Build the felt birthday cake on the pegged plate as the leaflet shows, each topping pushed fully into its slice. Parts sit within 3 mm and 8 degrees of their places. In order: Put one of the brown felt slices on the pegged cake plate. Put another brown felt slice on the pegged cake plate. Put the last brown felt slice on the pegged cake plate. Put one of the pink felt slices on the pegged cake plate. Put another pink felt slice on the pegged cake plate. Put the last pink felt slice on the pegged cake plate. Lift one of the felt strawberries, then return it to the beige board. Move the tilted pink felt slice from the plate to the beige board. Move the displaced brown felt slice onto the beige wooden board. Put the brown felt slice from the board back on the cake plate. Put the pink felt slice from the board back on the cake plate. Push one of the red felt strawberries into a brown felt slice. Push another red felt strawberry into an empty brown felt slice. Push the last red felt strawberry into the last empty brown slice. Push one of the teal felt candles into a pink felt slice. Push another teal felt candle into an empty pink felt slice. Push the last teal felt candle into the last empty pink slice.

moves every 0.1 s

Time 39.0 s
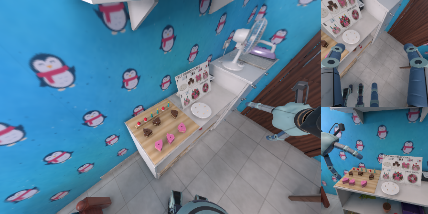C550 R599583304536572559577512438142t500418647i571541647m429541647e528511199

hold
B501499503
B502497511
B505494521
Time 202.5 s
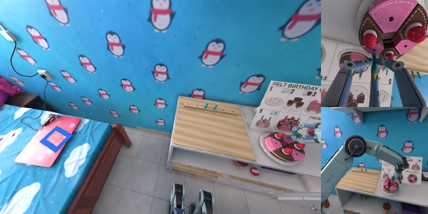C550 R668629306493589546408476533008t500488646i511506646m490506645e599535249

R500505501
R500506500
R500506500
R500505500
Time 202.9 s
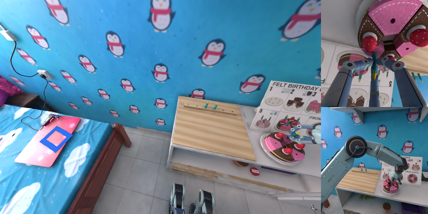C550 R668632306493588546408476532008t500488646i511506646m490506645e600535250

R500505500
R500506500
R500506500
R500504500
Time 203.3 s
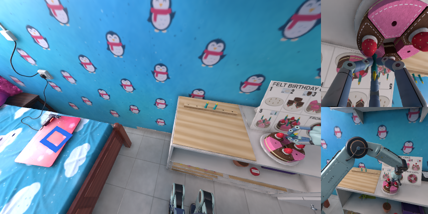C550 R668634306493588546408476532008t500488646i511506646m490506645e601536250

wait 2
Rt500504498i495496497m504498498
Rt500499500i500500501m501500500
Rt500498500i502501500m498501500
R500501500t500496500i504502500m496502500
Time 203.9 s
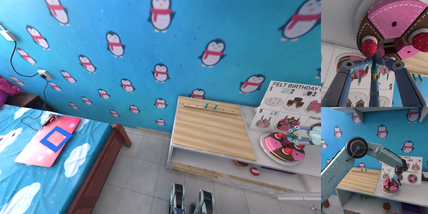C550 R668634306493588546408476532012t500486646i512507646m488507646e601536250

Rt500493500i506503499m494504500
Rt500493500i506504500
Rm496502501
Rt500499501i502501501
hold
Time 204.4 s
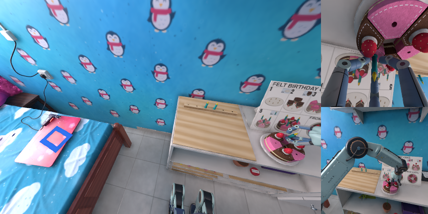C550 R668634306493588546408476532026t500479646i518511646m483510646e601536250

hold
hold
hold
R500488500
R500475500
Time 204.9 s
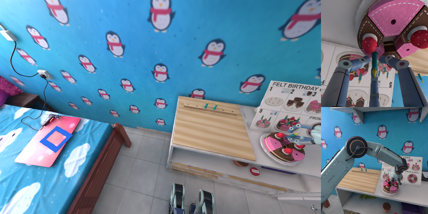C550 R668631306493588546408476532026t500479647i518510647m482510646e600536250

R499463500
R497455502500501501500t500499500i501501500m499501500
R486459509500503500500
R473468517500506500500
